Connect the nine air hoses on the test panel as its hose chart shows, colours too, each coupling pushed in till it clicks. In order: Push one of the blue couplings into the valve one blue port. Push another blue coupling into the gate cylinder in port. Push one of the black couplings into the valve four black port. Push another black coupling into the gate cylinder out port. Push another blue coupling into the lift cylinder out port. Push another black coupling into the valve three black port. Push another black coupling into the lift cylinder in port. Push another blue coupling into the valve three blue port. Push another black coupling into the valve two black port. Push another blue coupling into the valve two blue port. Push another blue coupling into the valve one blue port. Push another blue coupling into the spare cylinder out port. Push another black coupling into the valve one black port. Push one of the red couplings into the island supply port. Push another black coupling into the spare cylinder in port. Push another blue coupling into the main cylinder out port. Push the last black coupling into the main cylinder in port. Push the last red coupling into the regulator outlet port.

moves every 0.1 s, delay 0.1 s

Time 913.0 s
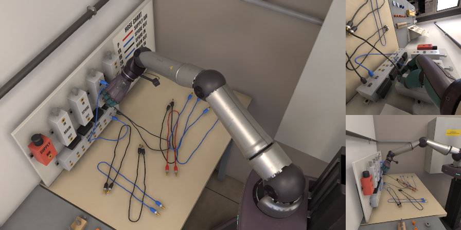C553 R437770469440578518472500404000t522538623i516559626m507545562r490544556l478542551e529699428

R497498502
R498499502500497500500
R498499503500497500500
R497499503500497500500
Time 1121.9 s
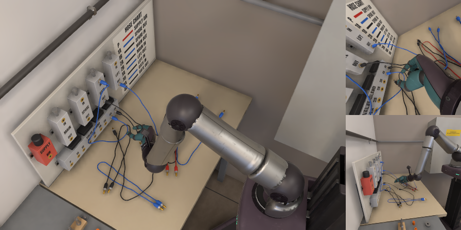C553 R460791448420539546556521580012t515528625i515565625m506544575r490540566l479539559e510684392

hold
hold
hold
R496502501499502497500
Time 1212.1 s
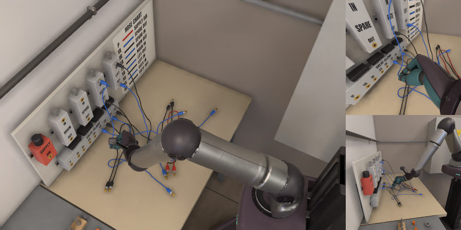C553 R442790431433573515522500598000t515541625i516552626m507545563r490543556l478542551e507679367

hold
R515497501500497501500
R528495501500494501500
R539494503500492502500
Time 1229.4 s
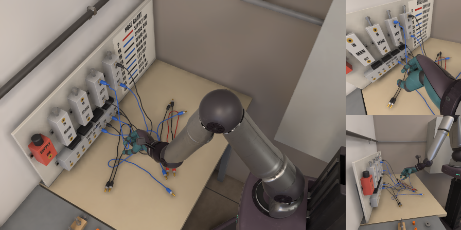C553 R458771415425566495493499600012t515527624i515566626m506543574r490540566l479539559e528658373

R483542473499473499500
R482541477500473499500
R481539482500473499500
R480536488501473499500
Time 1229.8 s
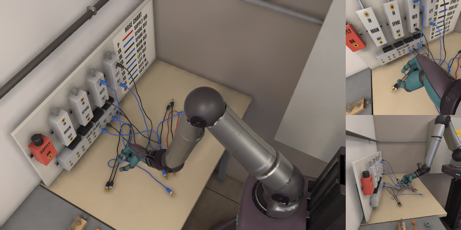C553 R453784405431567474465500594012t515527624i515566626m506543574r490540566l479539559e520667383

R478532495501473499500
R476527504502473499500
R475524511502474498500e499530540
R476523518502475498500e501532540
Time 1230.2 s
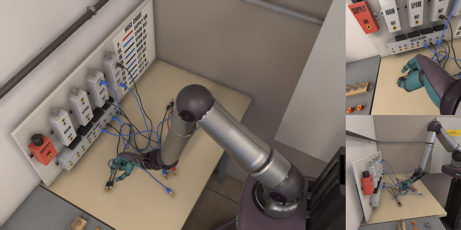C553 R447795401442568456440501580012t515527624i515566626m506543574r490540566l479539559e516677394

R479525521502478498500
R485526519502484499500
R491524514502490500500
R496517508
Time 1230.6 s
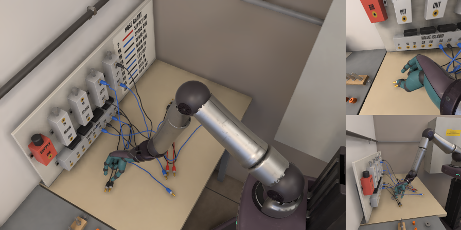C553 R440803405455570445423501564012t515527624i515566626m506543574r490540566l479539559e516687406

hold
hold
R500501500
R500500500
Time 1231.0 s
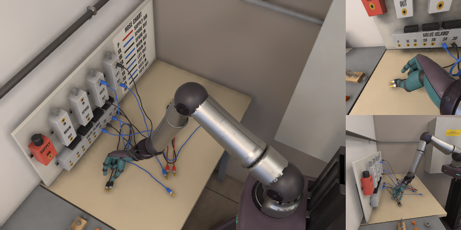C553 R439807407457571443420500560012t515527624i515566626m506543574r490540566l479539559e515692409

hold
R500500501
R499504505500499500500
R497508510
R495514513
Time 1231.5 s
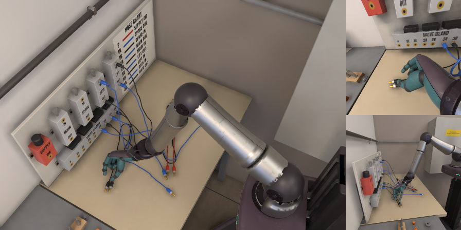C553 R439808407457571444420500560012t515527624i515566626m506543574r490540566l479539559e515692409

R495517513500499500500
R497516510
R498513506500499500500
R499508499500499500500
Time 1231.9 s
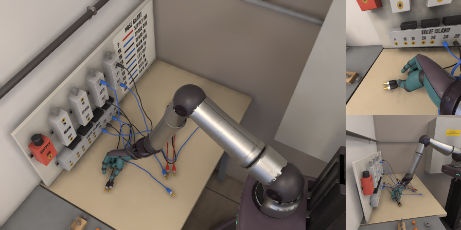C553 R437813411458571443419500559012t515527624i515566626m506543574r490540566l479539559e514698411

R499505492500498500500
R498502488500496500500
R497501486500495500500
R497501486500493500500
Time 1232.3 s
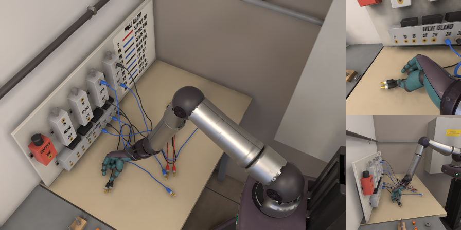C553 R436815410459571442418500558012t515528624i515566626m506543574r490540566l479539559e513700412

R498501486500492500500
R498501485500491500500
R499501485500490500500l500500501
R499501485500490500500
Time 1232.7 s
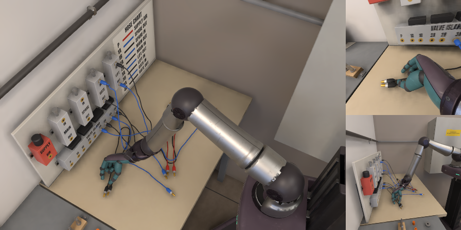C553 R436815406464571439414500551012t515528624i515566626m506543574r490540566l479539559e513701411

R499501487500490500500i499500499
R500501490l501501500
hold
Rt499500501
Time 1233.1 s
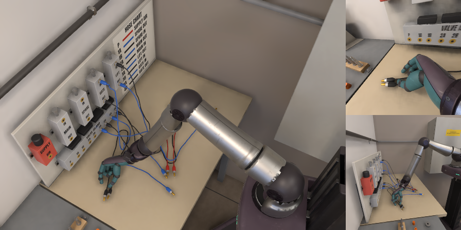C553 R435815402470571436409500542012t516528624i515566625m506543575r490540566l479539560e512701410

Rt499502500i500498500m500500499
Rt500507499i501494499m500500497r500500498l500500498
Rt499499500i500500501m500500499r500500501l500499500
Rt499497500i500502501m500500501r500500501
